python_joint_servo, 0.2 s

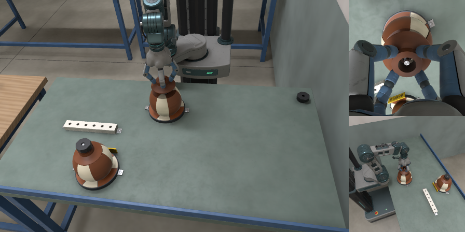R joints 47 -54 -20 130 0 70 -8, 398 -92 1039, 0 0 -100, 96 26 0, 50, tips 0 -34 157, 35 0 157, 0 35 157, -34 0 157. Torso joints 593. Base. Camera 1253 165 1785, -65 -17 -74, -16 98 -9
arm.servo_j([0.815, -0.937, -0.350, 2.263, -0.007, 1.228, -0.137])
arm.gripper.move(0.050)
arm.move_thumb(0.000, -0.034, 0.157)
arm.move_index(0.035, 0.000, 0.157)
arm.move_middle(0.000, 0.035, 0.157)
arm.move_ring(-0.034, 0.000, 0.157)
torso.move(0.593)
base.move(0.000, 0.000, 0.000)

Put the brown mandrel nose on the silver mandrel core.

arm.servo_j([0.815, -0.938, -0.349, 2.266, -0.007, 1.223, -0.137])
arm.gripper.move(0.035)
arm.move_thumb(0.000, -0.018, 0.151)
arm.move_index(0.012, 0.000, 0.148)
arm.move_middle(0.000, 0.011, 0.147)
arm.move_ring(-0.012, 0.000, 0.148)
